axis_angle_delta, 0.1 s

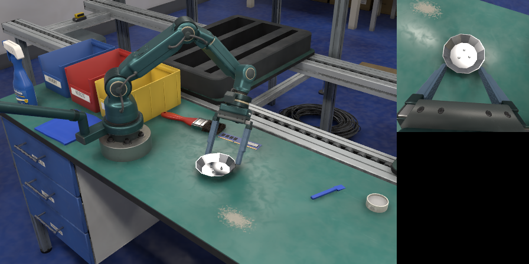R 260 126 19, 13 -57 -81, -97 -23 0, 80. Camera 924 -651 718, -60 61 -52, 73 68 -3

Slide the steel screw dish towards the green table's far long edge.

position: 1.7 -2.5 0.0; rotation: -0.88 -0.46 -0.14 0.6
